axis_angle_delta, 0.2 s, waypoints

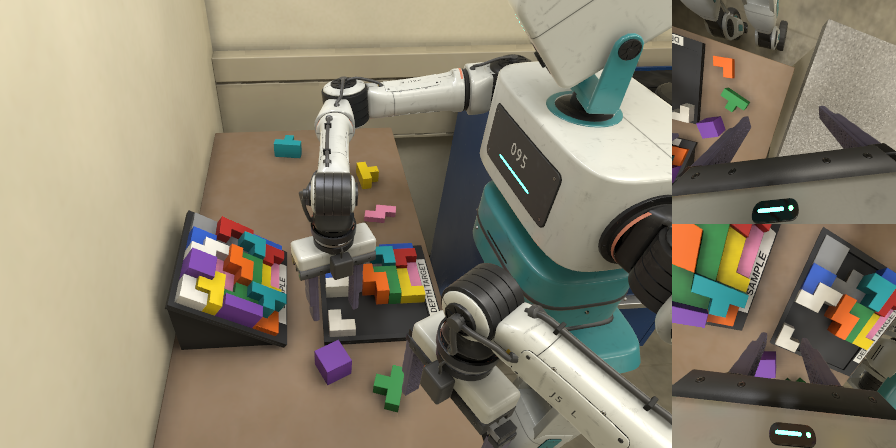R 427 6 71, -1 0 -100, -98 -19 1, 63. L 329 282 139, 0 0 -100, -34 94 0, 128. Base. Camera 526 560 778, -13 -73 -67, -99 17 1

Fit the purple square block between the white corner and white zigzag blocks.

right position: 0.9 4.5 -0.1; rotation: 0.10 -0.15 0.98 4.3
left position: 0.0 0.0 0.0; rotation: -0.99 0.13 0.01 0.1
base: 0.0 0.0 0.0
